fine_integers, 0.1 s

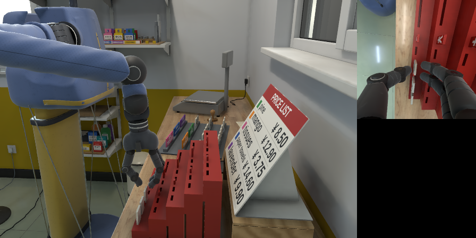R 631 -606 102, 7 2 -100, 98 20 8, 21, tips 0 -23 176, 15 20 178, -15 20 178. Base. Camera 950 -1421 586, -23 92 -30, 97 24 -1
63073,-60597,10222,19579,23964,933,2059,0,-2318,17620,1517,1969,17774,-1517,2014,17804,0,0,0

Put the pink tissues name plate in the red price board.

62567,-58052,11956,18085,25131,856,2560,0,-2430,17612,1517,2257,17778,-1517,2390,17809,-8,-11,-2
